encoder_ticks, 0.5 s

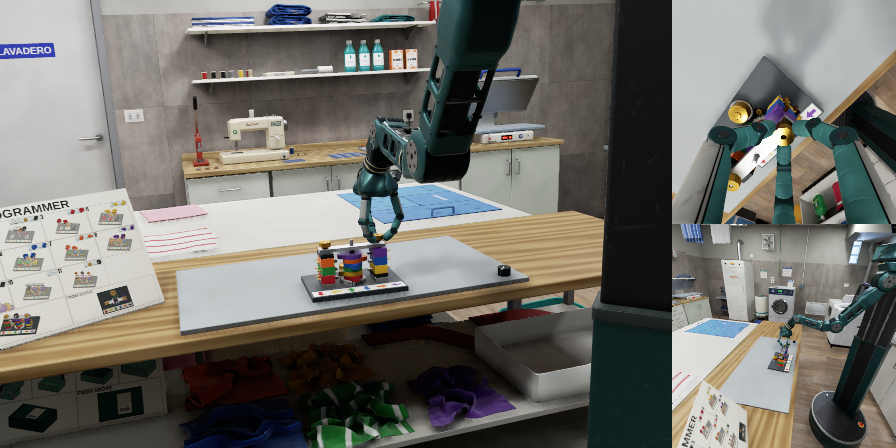R joints 47 28 73 8 -61 168, 446 -377 130, 0 0 -100, -80 59 0, 23, tips 0 -20 152, 17 10 151, -17 10 152. Torso joints 836. Base. Camera -143 789 473, 50 -83 -23, -86 -50 -5
2585,2367,2877,2136,1349,3959,23,0,-20,152,17,10,151,-17,10,152,836,0,0,2048

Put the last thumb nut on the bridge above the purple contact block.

2605,2461,2729,2317,1222,3552,31,0,-24,152,21,12,151,-20,12,152,836,0,0,2048
